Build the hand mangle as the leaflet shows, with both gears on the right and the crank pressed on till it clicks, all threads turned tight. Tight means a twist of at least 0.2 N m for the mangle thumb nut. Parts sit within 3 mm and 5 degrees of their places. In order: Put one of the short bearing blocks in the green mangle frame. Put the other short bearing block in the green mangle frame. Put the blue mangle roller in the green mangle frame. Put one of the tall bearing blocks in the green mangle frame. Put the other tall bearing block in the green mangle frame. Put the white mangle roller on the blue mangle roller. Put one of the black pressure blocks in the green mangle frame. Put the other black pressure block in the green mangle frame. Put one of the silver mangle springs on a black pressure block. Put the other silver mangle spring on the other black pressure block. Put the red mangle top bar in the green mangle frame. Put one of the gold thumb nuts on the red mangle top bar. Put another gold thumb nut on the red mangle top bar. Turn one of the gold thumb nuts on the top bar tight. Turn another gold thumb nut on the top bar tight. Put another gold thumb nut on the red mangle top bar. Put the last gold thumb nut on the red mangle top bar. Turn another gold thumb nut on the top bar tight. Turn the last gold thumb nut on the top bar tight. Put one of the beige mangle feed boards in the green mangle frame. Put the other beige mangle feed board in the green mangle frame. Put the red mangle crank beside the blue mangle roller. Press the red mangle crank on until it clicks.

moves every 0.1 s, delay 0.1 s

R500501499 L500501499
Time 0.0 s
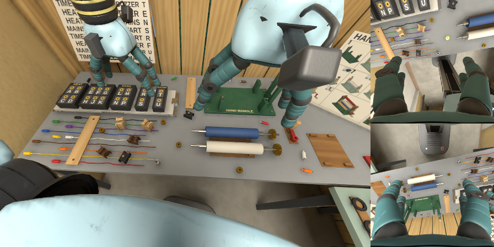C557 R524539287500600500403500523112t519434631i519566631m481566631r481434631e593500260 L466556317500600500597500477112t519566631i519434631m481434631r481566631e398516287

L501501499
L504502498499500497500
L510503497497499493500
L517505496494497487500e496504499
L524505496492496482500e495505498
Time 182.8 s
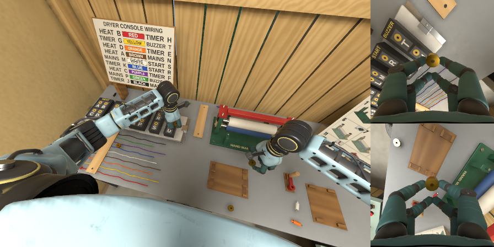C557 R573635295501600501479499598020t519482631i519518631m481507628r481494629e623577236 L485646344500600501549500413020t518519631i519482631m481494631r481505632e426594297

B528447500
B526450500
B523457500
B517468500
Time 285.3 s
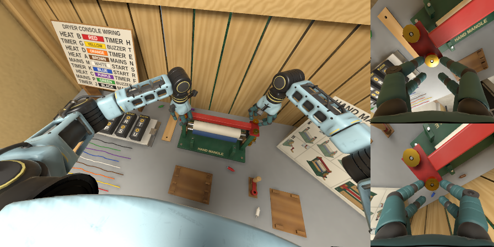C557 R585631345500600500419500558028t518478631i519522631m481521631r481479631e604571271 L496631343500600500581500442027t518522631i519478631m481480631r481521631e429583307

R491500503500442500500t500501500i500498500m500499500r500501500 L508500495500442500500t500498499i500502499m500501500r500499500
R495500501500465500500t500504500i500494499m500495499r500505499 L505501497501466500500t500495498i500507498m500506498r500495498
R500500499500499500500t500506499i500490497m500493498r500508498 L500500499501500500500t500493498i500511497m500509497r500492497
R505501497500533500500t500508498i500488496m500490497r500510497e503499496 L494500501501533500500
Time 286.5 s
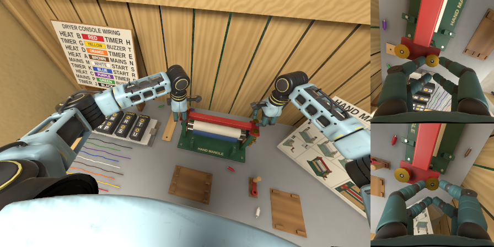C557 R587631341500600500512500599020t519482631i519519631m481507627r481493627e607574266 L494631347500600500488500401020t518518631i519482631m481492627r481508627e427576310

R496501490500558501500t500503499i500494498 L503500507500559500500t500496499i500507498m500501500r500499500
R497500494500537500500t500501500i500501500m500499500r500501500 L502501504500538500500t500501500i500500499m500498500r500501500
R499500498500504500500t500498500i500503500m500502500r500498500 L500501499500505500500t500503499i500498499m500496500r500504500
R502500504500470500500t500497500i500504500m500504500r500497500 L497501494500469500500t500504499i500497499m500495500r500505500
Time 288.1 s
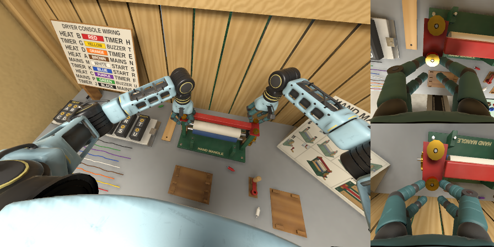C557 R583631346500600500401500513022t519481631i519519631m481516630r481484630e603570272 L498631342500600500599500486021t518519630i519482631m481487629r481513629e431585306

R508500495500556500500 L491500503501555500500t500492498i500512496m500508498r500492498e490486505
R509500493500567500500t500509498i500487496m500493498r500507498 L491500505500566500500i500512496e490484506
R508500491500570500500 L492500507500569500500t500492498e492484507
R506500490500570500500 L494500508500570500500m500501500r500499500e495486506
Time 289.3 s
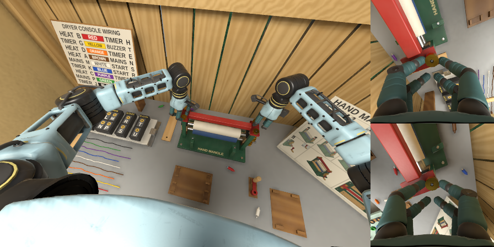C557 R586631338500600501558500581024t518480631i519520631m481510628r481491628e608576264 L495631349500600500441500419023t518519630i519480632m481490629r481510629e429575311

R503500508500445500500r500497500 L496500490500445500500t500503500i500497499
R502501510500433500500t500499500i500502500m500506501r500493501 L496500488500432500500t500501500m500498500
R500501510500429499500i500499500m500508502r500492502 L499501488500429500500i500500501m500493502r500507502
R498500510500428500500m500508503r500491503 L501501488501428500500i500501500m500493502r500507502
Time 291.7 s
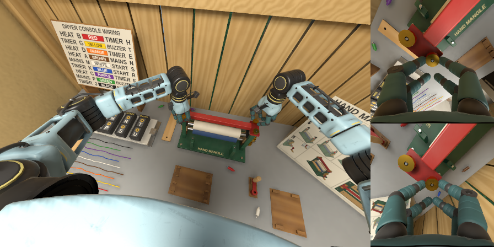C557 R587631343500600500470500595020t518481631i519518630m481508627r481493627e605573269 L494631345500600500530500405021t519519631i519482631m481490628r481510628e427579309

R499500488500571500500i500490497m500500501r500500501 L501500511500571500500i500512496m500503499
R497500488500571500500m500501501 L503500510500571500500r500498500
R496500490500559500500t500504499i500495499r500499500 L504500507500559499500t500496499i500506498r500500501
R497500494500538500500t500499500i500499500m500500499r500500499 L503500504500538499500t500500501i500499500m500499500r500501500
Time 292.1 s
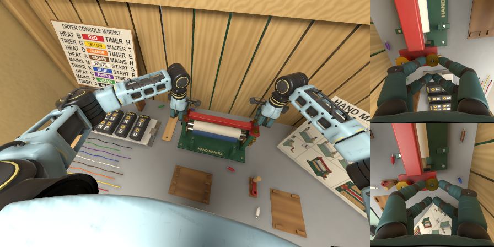C557 R586631339500600500549500587021t518481631i519519631m481508628r481492628e607575265 L494631349500600499450499413021t518519630i519482630m481493627r481508627e428575311

R499500499500505500500t500498500i500502500m500502500r500498500 L501501499500504500500t500502500i500498500m500497500r500503500e500497501
R502500504500470500500t500497500i500503500m500503500r500497500 L498501494500470500500t500503500i500497500m500496501r500504500e497501499
R503500507500444500500m500503500 L497501490500444500500
R503501509500432500500 L497500489500432500500t500501500
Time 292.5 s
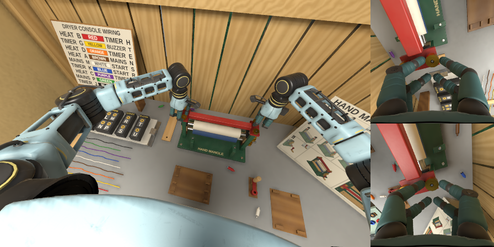C557 R587631340500600500533500594027t518478631i519521631m481511627r481490627e607575266 L494631348500600499467500406027t518522631i519479631m481490628r481511627e428575311

R500501510500429500500i500499499m500503500r500497500 L499500488500429500500m500493502r500507502
R498500511500429500500i500499500m500507502r500493502 L501500488500429501500m500491502r500508502
R495500510500428500500i500501500m500508503r500491503e494490511 L504501488500429501500m500491502r500508502e503511495
R493500509500428500500m500508503r500491503 L506501490500428501500m500493502r500506502e505511495
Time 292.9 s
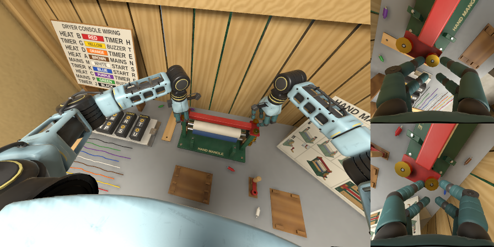C557 R586631344500600500451500587027t518478631i519521631m481516629r481485629e605572270 L495631344500600499549499413027t518522631i519478631m481482630r481518629e427580308

R492500507500428500500t501501500i500498500m500502502r500498502 L508501492500428500500t500496501i500504501m500500502r500500502e507511495
R490500505500429500500t501505499i500493498m500495499r500505499 L509501493500428500500t500496500m500502501e510513495
R491500502500442500500t500501500i500499500m500500501r500501500 L508501495500442500500t500499500i500501500m500501500r500500501
R494501500500466500500t500504499i500495499m500495499r500505499 L504501497500466500500t500498499i500504499m500504499r500497499
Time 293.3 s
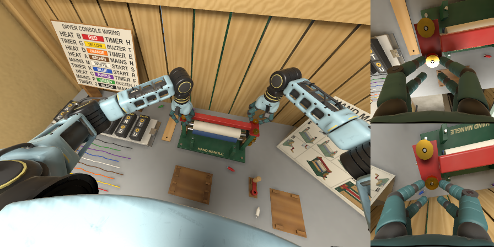C557 R583631346500600499403500522023t519480631i519519630m481516630r481484630e603570273 L498631342500600499597500477024t518520631i519480632m481481631r481519631e430584307

R500500499500499500500t500507498i500491497m500492497r500508497 L499500499500500500500t500495498i500509496m500508497r500492497
R505501498500533500500t500508497i500488496m500490496r500510496 L494500501500533500500t500492497i500512496m500511496r500489496
R508500495500556500500t500508498i500488496m500491497r500509497 L492500503501555500500i500511496
R509500493500567500500 L491500505501566500500t500491497i500512496m500507497r500493497
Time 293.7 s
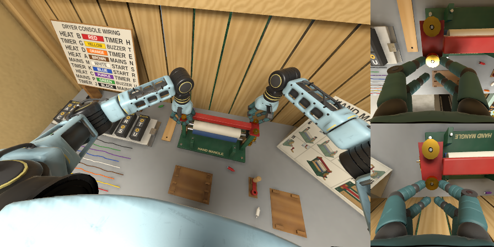C557 R584631346500600499409500542020t519481630i519518630m481508627r481492627e603570272 L497631342500600499590500457021t518519630i519482631m481490628r481510628e429583307

R508500491500570500500r500502500 L492500506500569500500m500504499r500496499
R506500490500570500500e507504491 L493500508500570500500e494485507
R503500489500570500500m500499500 L495500509500571499500e496485507
R501500488500570500500 L497500510500571499500e499486507
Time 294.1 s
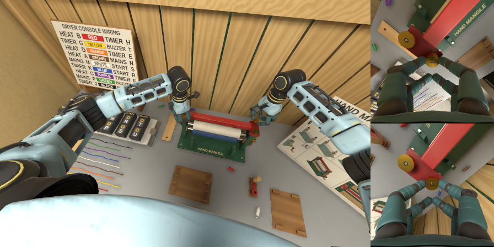C557 R587631343500600500471500596020t518481631i519518630m481507627r481493627e605572269 L494631345500600500529500404021t519519630i519482631m481493627r481507627e427578309

R499500488500570500500 L499500510500571499500e503488506
R497501488500571500500t500507498i500490497m500500499r500500501 L502500510500570500500e505489506
R496500490500559500500t500503499i500495499m500500499r500500501 L503500508500558500500t500496499i500506498m500501500r500499500
R496500493500538500500t501500500i500499500m500499500r500500499 L502500504500537500500t500499500i500499500m500500499r500500499
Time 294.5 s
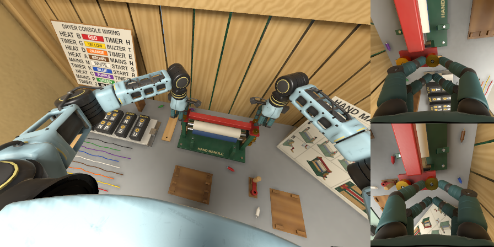C557 R586631339500600500549500587021t518481631i519518630m481508627r481492628e607575266 L495631349500600499450499413021t519519630i519481631m481493627r481507627e428574311

R499501499500504500500t500498500i500502500m500502501r500498500 L499500500500504500500t500502500i500498500m500498500r500502500
R502501504500470500500t500497500i500503500m500504501r500497500 L497500494500470500500t500503500i500497500m500496500r500504500
R503501508500445500500t500497500r500497500 L496500490500445500500
R502500509500432500500 L497501488500432500500t500502500
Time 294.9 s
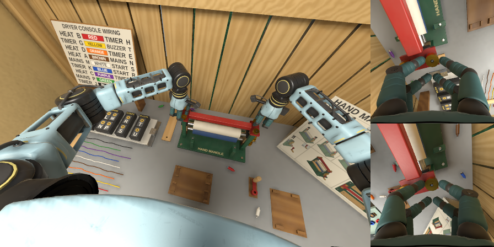C557 R587631340500600500533500594026t518478631i519521631m481510628r481490628e607574266 L494631348500600499467499406027t519521631i519479631m481490627r481510627e428575311

R500500510500429500500i500499500m500504501r500496501 L499501488500429500500t500499500m500495501r500505501e496509494
R497500510500428500500t500501500i500500501m500507502r500492502 L501501488500428500500t500499500m500492502r500508502
R496500510501428500500i500501500m500509502r500491502 L504500489500428500500t500500501m500491503r500509503
R494501509501428500500m500508502r500492502 L506501490500428501500t500501500m500492502
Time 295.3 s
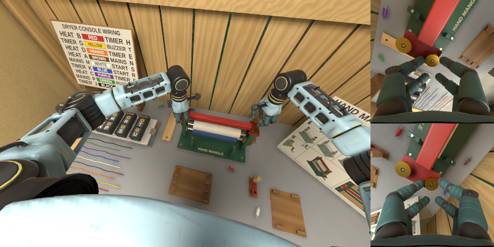C557 R586631344500600499450500587027t518478631i519521631m481516629r481484629e605572270 L495631344500600499549499413027t519521631i519478631m481483629r481517629e427579308

R492500507501429500500t500504500i500497500m500501502r500498502e495492509 L508501491500429501500t500499500i500501500m500498502r500502502
R490500505500429500500t500503499i500494499m500496500r500503500 L509501493500429501500t500496498i500506498m500505499r500495499
R491500503500442500500t500504500i500496500m500498501r500502501 L508500495500442500500t500499500i500501500m500499501r500500501e509509497
R494500501500465500500t500502499i500497499m500498499r500502499 L504500497500465500500t500497499i500505499m500504499r500495499
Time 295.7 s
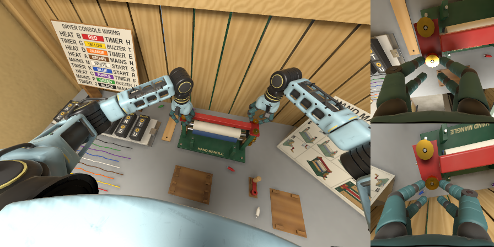C557 R583631346500600499403500522023t518480631i519519631m481517631r481483630e603570273 L498631342500600499597500477023t519520630i519480630m481483630r481517630e430584307

R499500499500499500500t500505499i500493498m500494498r500506498 L500501499501499500500t500494499i500509498m500507498r500492498
R505500497500533500500t500506498i500490497m500492497r500508497 L495501501501533500500t500492498i500512497m500510497r500489496
R508500495500556500500t500503499i500495498m500497499r500503499 L492501503500556500500i500510497
R509501493500567499500t501502499i500497498m500502500r500498500 L490500505500567500500t500492498i500512496m500506498r500494498
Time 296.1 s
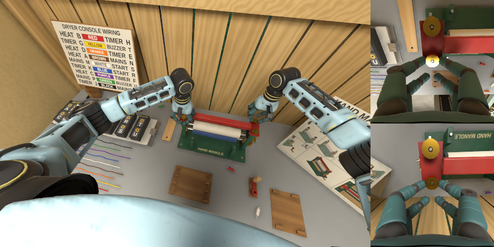C557 R584631346500600500409500542021t518481631i519518631m481511629r481488628e603570272 L497631342500600500590500457021t519518630i519482630m481490628r481509628e429583307

R507501490500570500500t501503499i500496498m500502500r500498500 L491500506500570500500t500492498i500513496m500504499
R506500490500571500500t501504499i500494498m500500499r500501500e507504491 L493500508500570499500e494485506
R503501488500571500500t500505498i500493498m500497499r500503499e508504490 L495501509500570500500e497485507
R502500488500570500500t500506498i500492498m500496499r500504499 L497501510500570500500i500512496m500501500r500499500
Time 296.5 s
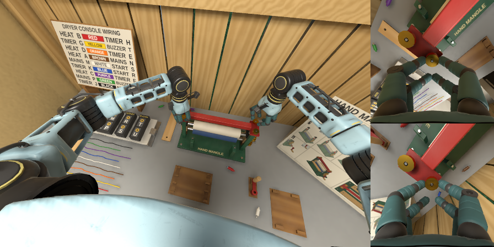C557 R587631343500600500471500596021t519481630i519518630m481513628r481488629e605572269 L494631345500600500529500404020t519518631i519482631m481493627r481507627e427578309

R499501488500570500500t500507498i500491498m500495499r500504499 L500501510500571500500t499493498i500511497m500499500r500501500
R497500488500570500500t500506499i500492498m500498500r500502500 L502500510500571500500t499495499i500509498m500498501r500502501
R496500491500559500500t500502499i500496499m500501500r500499500 L504500508500559499500t500497499i500505498m500499500r500501500
R499501494500538500500t500499500i500500499 L503500504500537499500t501500500i500501500m500501500r500499500
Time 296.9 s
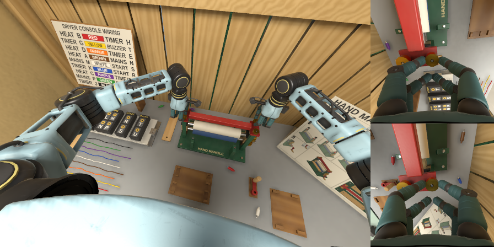C557 R586631339500600500549500587021t518481630i519518631m481509628r481490628e607575265 L495631349500600500451500413021t519518631i519481631m481491628r481508628e429575311

R501501498499505500500t500497500i500502500m500504501r500496501 L500500499500504500500t500502500i500498500m500499500r500501500
R502501503500470500500m500503500r500497500 L498500494500470500500t500504500i500497500m500497500r500503500
R503500507500444500500 L497501490500445500500t500503500e495506496
R502500510500432500500i500501500r500499500 L497501489500433500500t500501500e495507495
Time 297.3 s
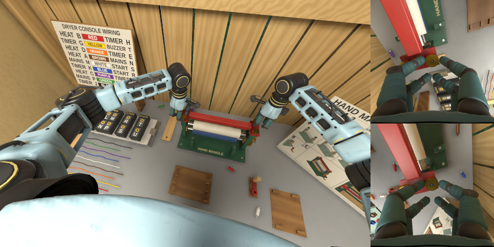C557 R587631340500600500533500594025t518478630i519520630m481513628r481487628e607575266 L494631348500600500467500406028t519522631i519478631m481490628r481510628e428576310

R500500510500429500500t500501500i500500499m500501500 L499501488500429500500i500500499m500493502r500508502e497509495
R498500511500429500500i500501500m500505501r500495501 L501500488500428500500i500501500m500491502r500510502e500511495
R496501510501428500500t500500501m500507502r500494502 L503501488500428501500i500500501m500491502r500510502e503512495
R493500509501428500500m500506502 L506500490500429501500t499500500i500499500m500494502r500507502
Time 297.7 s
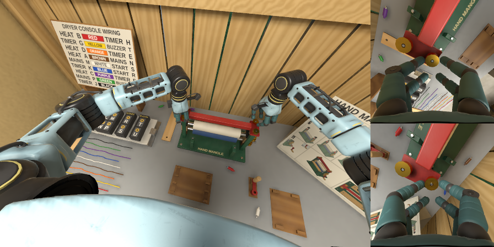C557 R586631344500600499450500587026t518479631i519521630m481516629r481484629e604572270 L495631344500600500550500413027t519522631i519478631m481482630r481518629e427579309

R491500507501428500500 L508501491500429500500m500496501
R490500505500429500500e494493509 L509501493500428500500
R491500503500441500500i500501501m500502501r500497501e496493506 L508501495500441500500
R494500501500464500500m500502501 L505501497500464500500
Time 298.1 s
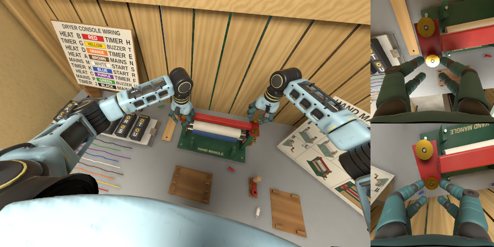C557 R583631346500600500402500522027t518478631i519521630m481519630r481481630e603570273 L498631342500600499598500478028t518522631i519477631m481478631r481522631e430584307

Rm500502501
Rr500498500
Rt500499500m500502500 L500500499
Rr500499500
Rm500501500
hold
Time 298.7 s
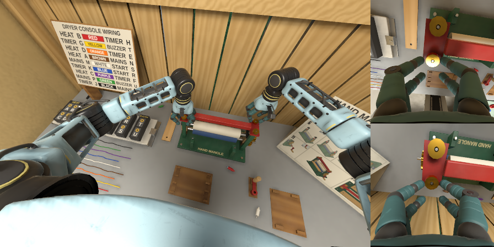C557 R583631347500600500400500509028t518477631i519522631m481522631r481478631e602570273 L498631342500600500600500490028t518522631i519477631m481478631r481522631e431585306

hold
R502501497500512500500 L498500499500510500500
R504501496500524500500 L497501500500519500500t500495500i500504500m500504500r500495500
R505501496500534500500 L497501500500518500500
R505501496500535500500t500506500i500495500m500495500r500504500 Li500504500
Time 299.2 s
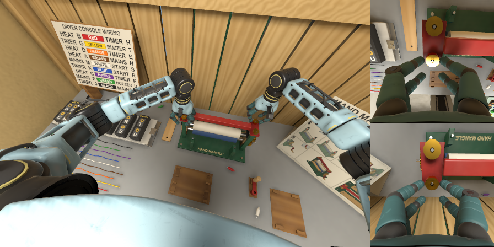C557 R584631346500600500405500531028t518477631i519522631m481522631r481478631e603570272 L498631342500600500597500475023t518519631i519480631m481480631r481519631e430584307

R503501497500525500500 Lt500501500i500504500m500504500r500495500
Rt500506500i500495500r500504500 Li500499500m500504500r500495500
R500500499t500500499i500500499m500495500r500504500
Ri500500499m500495500r500504500 Lm500504500r500495500
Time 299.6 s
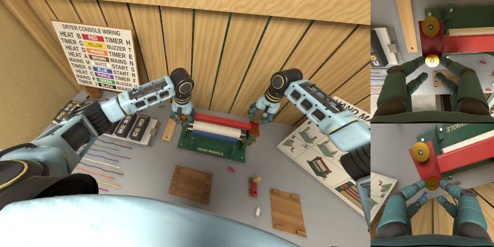C557 R585631345499600500414500551022t518481632i519520632m481517631r481482631e603571271 L498631342500600500596500473025t518520631i519480631m481485631r481514631e430584307

Rr500504500 Lm500504500r500495500
Rm500495500r500504500
Rm500495500r500504500 Lm500504500r500495500
Rr500504500 Lm500504500r500495500
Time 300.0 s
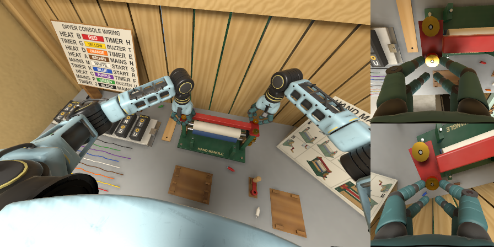C557 R585631345499600500414500551024t518480631i519520631m481512631r481487631e603571271 L498631342500600499596500473025t518520631i519479631m481488631r481509631e430584307

Rt501500500m500495500r500504500 Lr500495500
Rm500495500r500504500 Lm500504500
Rr500504500 Lm500504500
Rm500496500r500504500 Lm500504500
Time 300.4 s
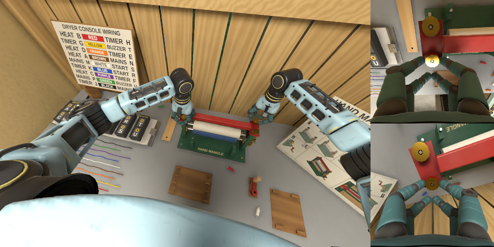C557 R585631345500600500414500551024t519480631i519520631m481506631r481491631e603571271 L498631342500600499596500473025t518520631i519479631m481492631r481506631e430584307

Rr500504500 Lt500494498i500509497m500508496r500491495
Rt500506498i500491497m500491496r500509496 Lt500480491i500530486m500527482r500471481
Rt500520492i500470486m500472481r500527482 Lt500469483i500544471m500540465r500458463
Rt500531483i500456470m500459463r500540465 Lt500466480i500546465m500543459r500456456
Rt499533480i500454464m500457457r500542459 Lt500468480
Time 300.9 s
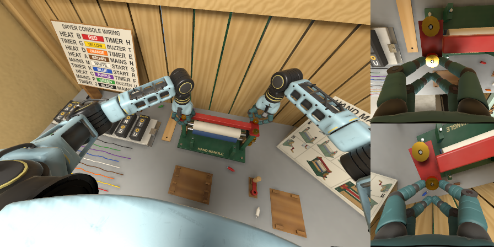C557 R585631345500600500414500551018t519483630i519517630m481504630r481494630e603571271 L498632342500600499596500473018t518517630i519483630m481494630r481503630e430584307

Ri500454464r500542459
Lt501468481
hold
Rt501532481
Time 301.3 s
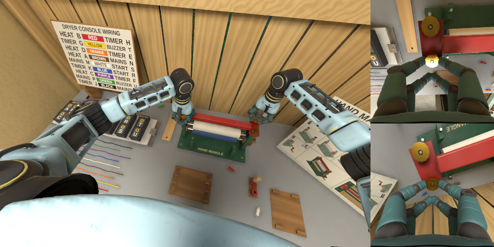C557 R585632345499600500414500551018t518483629i519517630m481504630r481495630e603571271 L498632342500600499596500473018t519517629i519483630m481494630r481503630e430584307

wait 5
R498499499
hold
hold
R499499498500506500500 L498499499500506500500
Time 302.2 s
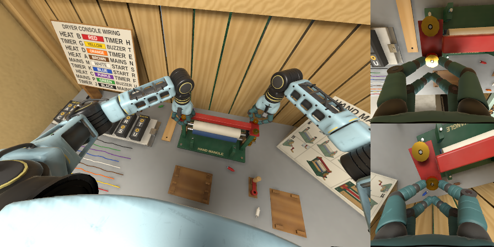C557 R585631345499600500414500551018t519483629i519517630m481504630r481495630e603571271 L497632342500600499596500472018t519516629i519483630m481494630r481503630e430584307

R500499498500511500500 L497499500500511500500
R501499497500515500500 L497500500500515500500
R501499497500516500500 L497500500501516499500
R501499497500517500500 L497500501501517499500
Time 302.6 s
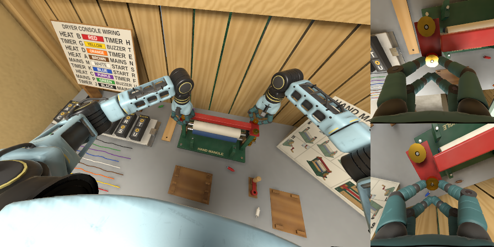C557 R585631345499600500422499562018t519483629i519517630m481504630r481495630e604571271 L497632342500600499591500458018t520516629i519483630m481494630r481503630e429583307

R501500497500516500500 L497499501500516499500
R500500498499512500500 L498499500500511500500
L499499500500506500500
L499500500t498469482i501545464
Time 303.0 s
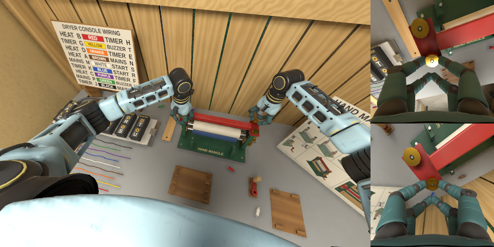C557 R586632345499600500432500573018t519483629i519517630m481504630r481495630e604572270 L496632342499600499584500446018t520517629i519483630m481494630r481503630e429582307

hold
hold
R499499498500505499500 L498500500500509499500
R500499498500508499500 L497499501500515499500i501545464e496494503
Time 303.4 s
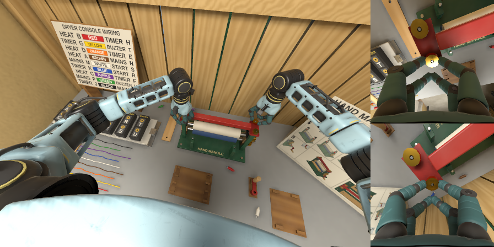C557 R586632345500600500432500574018t519483629i519517630m481504630r481495630e604572270 L496632343500600499583500444018t519517629i519483630m481494630r481503630e429582307

R500499497500511500500 L497499501500515499500i501545464
R500499497500512500500 Li501545464
R500499498500509500500 Li501545464
Rt500531482i500454463 Li501545464
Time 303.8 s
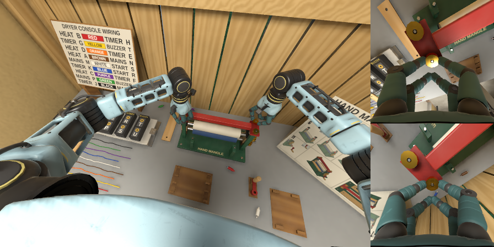C557 R586631344500600500442500581018t518483629i519517630m481504630r481495630e604572270 L496631343500600499575499434018t519517629i519483630m481494630r481503630e428581308

Li501545464
Li501545464
Li502545464
R499500499500502500500 Lt499475488i501538476m500535472r500464470
R500500498500505500500e501496501 Lt500491497i501515494m500514493r500486492
R500499498500509500500 Lt500501500i500499500m500499500r500501500
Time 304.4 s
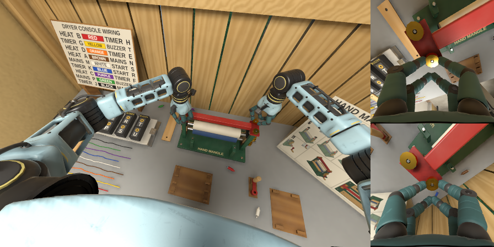C557 R586631344500600500443500582018t517483629i519517630m481504630r481495630e605572270 L496631343500600499575499434018t519517630i519483630m481494630r481503630e428581308

R500499497500512500500 Lt500503500i500497500m500497500r500503500
R500500497500512500500 Lt500504500i500495500m500495500r500505500
R500500498500509500500 Lt499509500i500491500m500485500r500518500
Lt499509500
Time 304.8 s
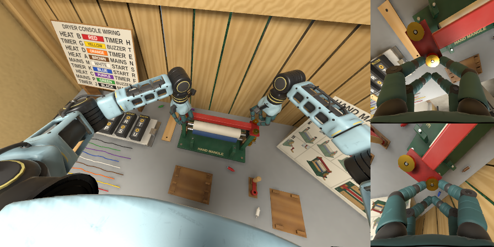C557 R586631343500600500453500588018t517483629i519517630m481504630r481495630e605572269 L496631343500600499575499434027t519521630i519479630m481490630r481508631e428581308

Rt502531482i499454463 Lt499503501i500498501m500488501
Ri499454463 Lt500498501m500494500r500507500
Ri499454463 L500501499
Rt501525488i499462475m500464471r500535472
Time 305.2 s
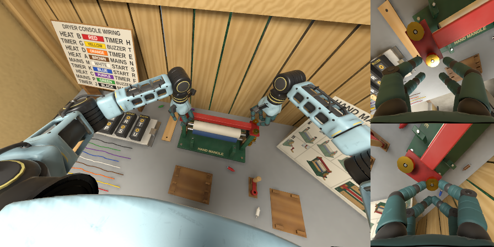C557 R586631343500600500455500589018t517483629i519517630m481504630r481495630e605572269 L496631343500600499575499434035t518526631i519475631m481477631r481523631e428581308

Rt500509497i499485494m500486492r500514493 Lt500499500m500499500
Rt500499500i500501500m500501500r500499500
Rt500497500i500503500m500503500r500497500
Rt500496500i500505500m500505500r500495500
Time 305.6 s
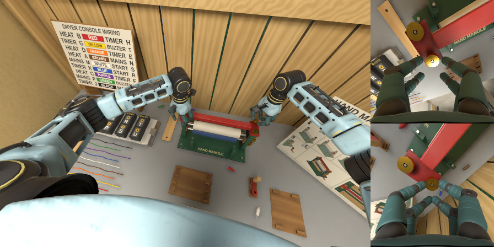C557 R586631343500600500455500589023t517481630i519520631m481506631r481492630e605572269 L496631343500600499575499434033t519525631i519475631m481476631r481524631e428581308

R500500499500501500500t501491500i500509500m500517500r500485500
Rt502490500m500517500r500485500
Rt501496501i500502501r500488501
R499498498t501502501m500507500r500493500 L499498499
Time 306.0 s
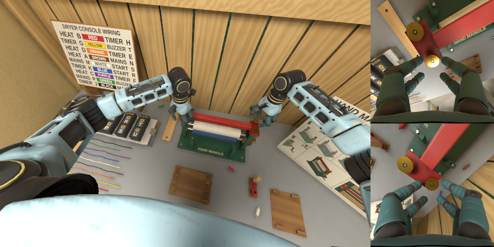C557 R587631343500600500456500590039t518471630i519527631m481522631r481479631e605572269 L496631343500600499575499434033t519525631i519475631m481476631r481524631e428581308

R499487498 L499482499501501500500
R499474499r500498500 L496466502501505500500t500506500i500494500m500494500r500506500
R500467499i500499500 L486458509500517500500t500517500i500483500m500482500r500518500
R500468499 L474461518500530500500
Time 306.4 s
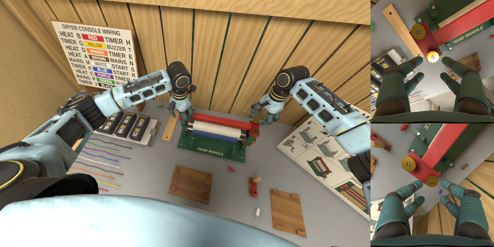C557 R586624343500600500456500590033t519475631i519525631m481524631r481476631e606570269 L494622344500600500570500429044t519531631i519470631m481471631r481529631e426577309

R500479499 L466471524500539500500
R499490499 L464480526500543500500
L466490525500544501500
L470499522500545501500
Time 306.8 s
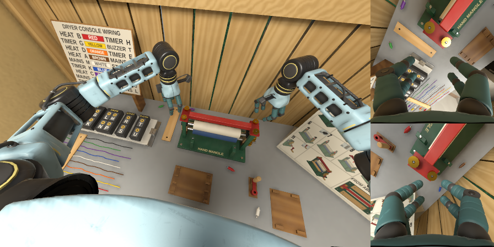C557 R587619343500600500456500590033t519475631i519525631m481524631r481476631e607568270 L483614353501600500529500404066t519541631i519459631m481458631r481541631e420571310

L477510517500545500500i500499500
L483521511500545500500
L490533506500545500500
L495543502501545500500e499507497
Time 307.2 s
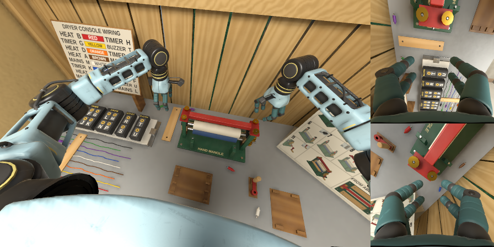C557 R586619343500600500456500590033t519475631i519525631m481524631r481476631e607568270 L476620358500600499475499403067t519542631i519458631m481458631r481542631e418571309

L499549500501545500500e501509497
L499550499501545500500
R500500499 L500550498500545500500
L500550498500545500500
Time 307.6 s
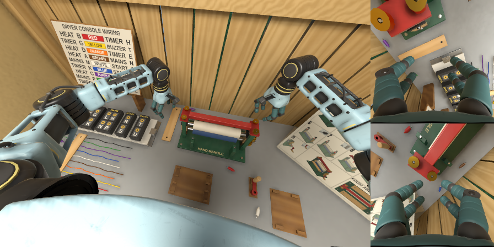C557 R586619343500600500456500590033t519475631i519525631m481524631r481476631e607568270 L475636358500600499429499430067t519542631i519458631m481458631r481542631e419574308

L500550498500545499500
L500551499501545499500
L499550499501545499500
L500550498501545500500
